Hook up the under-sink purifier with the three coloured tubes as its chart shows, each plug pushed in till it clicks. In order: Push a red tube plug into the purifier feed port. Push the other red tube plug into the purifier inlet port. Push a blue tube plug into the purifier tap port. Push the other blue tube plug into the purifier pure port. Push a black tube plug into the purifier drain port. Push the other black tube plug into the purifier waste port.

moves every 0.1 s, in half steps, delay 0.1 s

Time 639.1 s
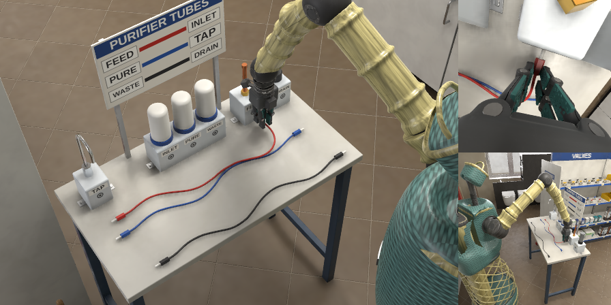C550 R510909630498600504581500558015e547750575

R490500515
R488500517
R488500515
R488500517e488510499
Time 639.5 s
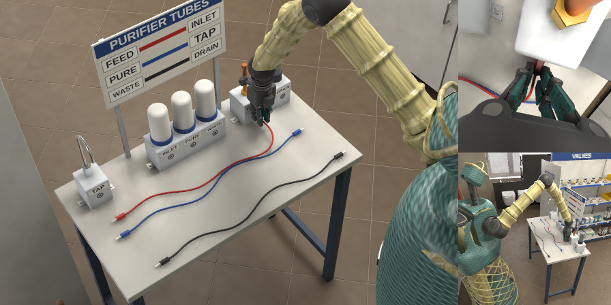C550 R509909633498600503582500558015e546751576

R488502519e490510499
R490502515e496506500
Re500502502
R495500506
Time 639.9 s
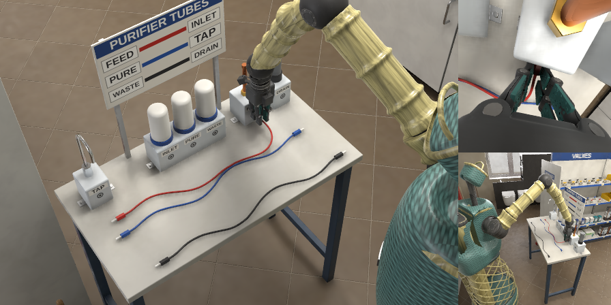C550 R508909634498600503582500558015e545752575

R500500500
R502500498
hold
hold
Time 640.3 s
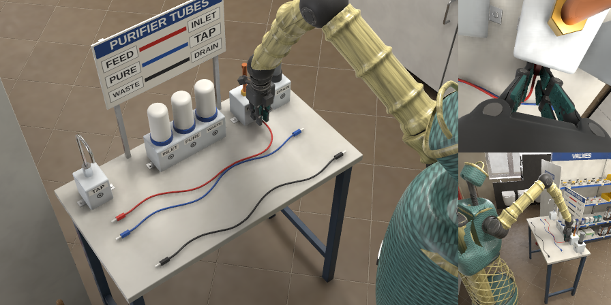C550 R508909633498600504582500558015e545751575

R500500498500500500531
hold
hold
hold
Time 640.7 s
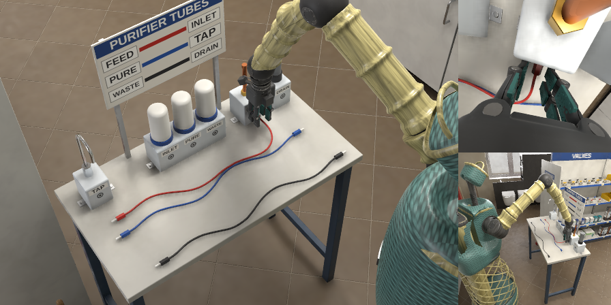C550 R508909633498600504582500558047e545751575

hold
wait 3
R507476489
R509454477502498500500
R491450457504488504500
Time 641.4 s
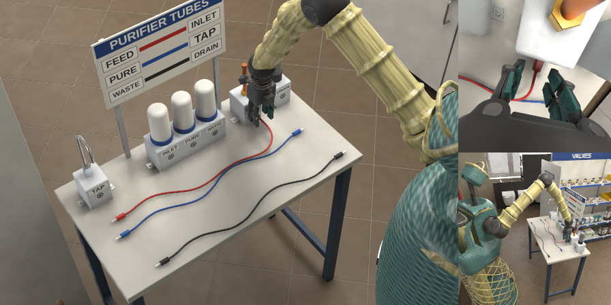C550 R509906632497600504581500558047e546749574

R468460438505478509500
R451478432507472511500
R441492433509470513500
R437496433509470513500
